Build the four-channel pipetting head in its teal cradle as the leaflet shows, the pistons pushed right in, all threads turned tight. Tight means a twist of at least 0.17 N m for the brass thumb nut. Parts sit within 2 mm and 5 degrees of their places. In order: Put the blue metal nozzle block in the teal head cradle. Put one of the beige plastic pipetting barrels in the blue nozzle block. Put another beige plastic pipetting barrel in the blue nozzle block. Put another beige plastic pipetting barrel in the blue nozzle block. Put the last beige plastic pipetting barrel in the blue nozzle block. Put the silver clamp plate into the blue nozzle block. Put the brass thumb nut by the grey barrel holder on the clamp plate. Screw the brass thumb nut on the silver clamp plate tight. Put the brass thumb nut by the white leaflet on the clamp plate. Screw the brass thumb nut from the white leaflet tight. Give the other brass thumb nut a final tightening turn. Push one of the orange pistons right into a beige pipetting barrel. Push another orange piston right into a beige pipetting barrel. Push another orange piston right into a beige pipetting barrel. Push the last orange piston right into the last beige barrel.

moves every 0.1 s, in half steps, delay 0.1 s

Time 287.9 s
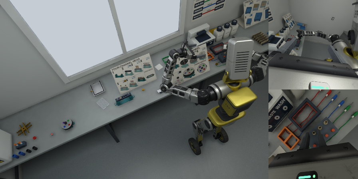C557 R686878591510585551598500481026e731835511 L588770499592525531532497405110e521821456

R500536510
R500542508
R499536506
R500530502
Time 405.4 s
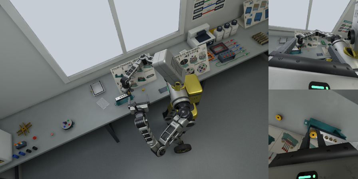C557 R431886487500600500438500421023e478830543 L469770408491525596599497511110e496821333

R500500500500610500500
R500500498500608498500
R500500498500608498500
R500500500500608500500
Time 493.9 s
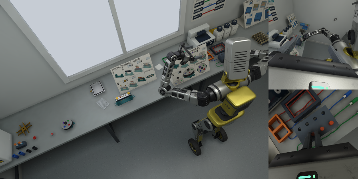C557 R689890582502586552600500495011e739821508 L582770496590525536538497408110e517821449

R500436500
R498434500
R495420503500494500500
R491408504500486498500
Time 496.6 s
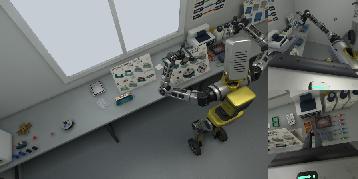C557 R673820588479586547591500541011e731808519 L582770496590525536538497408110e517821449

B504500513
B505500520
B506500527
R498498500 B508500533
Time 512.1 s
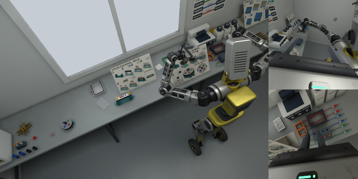C557 R682845589492586550599500516023e737813513 L583770496590525536538497408110e518821449

R543590483500528502500
R541588483500528502500
R538586484500526500500
R536582484500524498500
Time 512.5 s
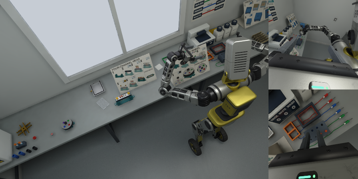C557 R691864585502586551600501496023e742814507 L583770496590525536538497408110e518821449

R526566488502518500500
R517546492502512500500
R507522496500508500500
hold
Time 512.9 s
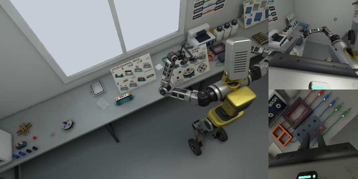C557 R697878583509585551598500482023e743816506 L583770496590525536538497408110e518821449

hold
hold
R500500500
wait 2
R501520506
R502538512
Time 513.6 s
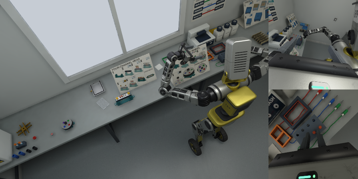C557 R697879583510586551598500481023e742817506 L583770496590525536538497408110e518821449

R502542512
R502534508
R500530502
R500524500
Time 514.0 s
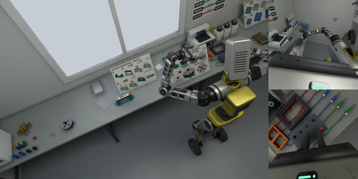C557 R697886585510586551598500481023e741820508 L583770496590525536538497408110e518821449

R500514500
hold
hold
hold
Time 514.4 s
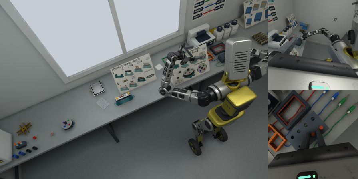C557 R697890585510586551598500481023e740821508 L583770496590525536538497408110e518821449

R500500500500500500477
hold
hold
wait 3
R500476500
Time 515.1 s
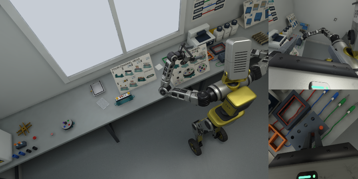C557 R697890585510586551598500481011e740821508 L583770496590525536538497408110e518821449

R500450500
R500434500
R498430500500498500500
R490418502500490500500
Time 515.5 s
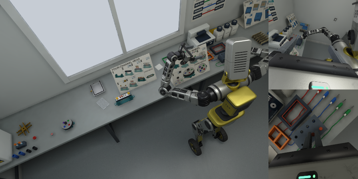C557 R697882585510585551598500481011e741818507 L583770496590525536538497408110e518821449

R482404504500482500500
R472400504500474500500
R462400506500470500500
R458402507500468500500e489484517
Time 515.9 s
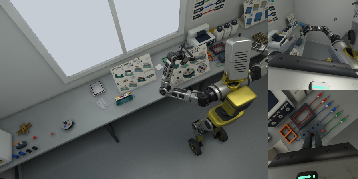C557 R694862585503585552600500493011e743814506 L583770496590525536538497408110e518821449

R454404505500468500500
R452404506500468500500
R452404506500468500500
R452406506500468500500
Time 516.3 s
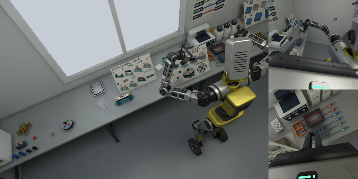C557 R684841587491585551599500517011e740812510 L583770496590525536538497408110e518821449

R454412505500470500500
R462432504500476500500
R472456504500484500500
R486478501500492500500
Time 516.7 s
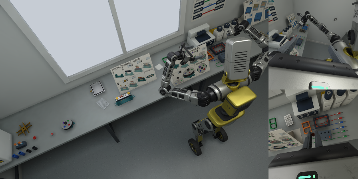C557 R675823588481586548593500538011e732810518 L583770496590525536538497408110e518821449

R496494501
hold
hold
hold
R500500500
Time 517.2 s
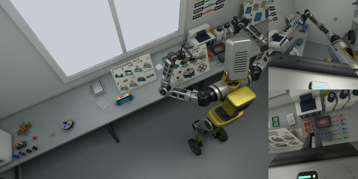C557 R673820588479586547591500541011e730809519 L583770496590525536538497408110e518821449

B501500502
B502500506
B503500513
B505500520
R498500500 B508500528
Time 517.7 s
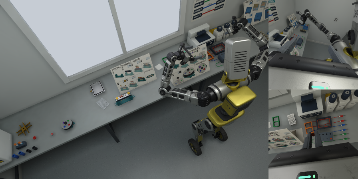C557 R670820589478586547590500543011e728809522 L581770496589525538540497408110e517821447

L498500500 B510500534
B511501540
B512501546
R498498498 B514501553
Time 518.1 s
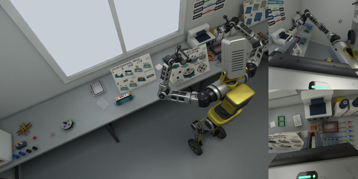C557 R652820595473586544586500551011e717809534 L573770493585525546549497413110e514821438

B516500558
B518501563
B519501567
R498500498 B519501571
